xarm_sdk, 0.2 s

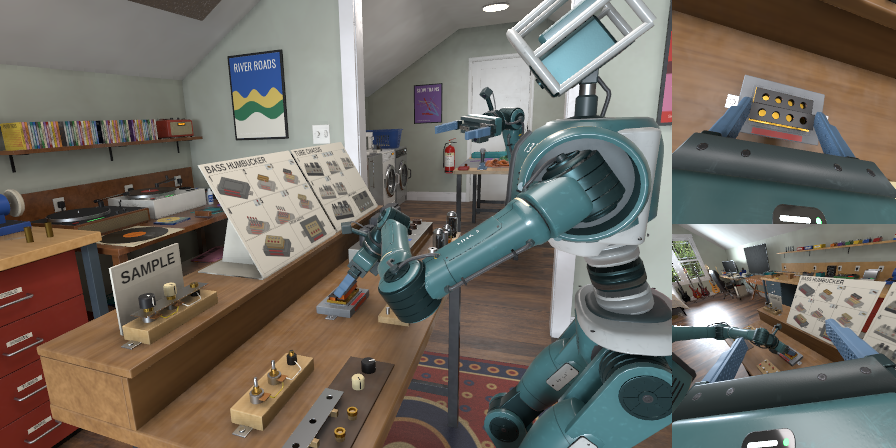R 314 -231 414, 64 75 -13, 76 -63 13, 110. L 530 42 58, 61 -3 -79, 1 -100 4, 87. Base. Camera 127 990 458, 40 -89 -23, -92 -40 -5
right.set_servo_cartesian([314.1, -230.8, 413.9, 135.4, -79.4, 94.5])
right.set_gripper_position(850)
left.set_servo_cartesian([529.9, 41.6, 57.7, 177.0, -37.3, 2.3])
left.set_gripper_position(670)
base.move(0.0, 0.0, 0.0)

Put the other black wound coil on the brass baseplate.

right.set_servo_cartesian([314.0, -230.9, 413.8, 135.5, -79.4, 94.5])
left.set_servo_cartesian([530.9, 40.6, 53.7, 177.0, -37.3, 2.3])
left.set_gripper_position(594)
base.move(-0.1, -0.1, 0.0)
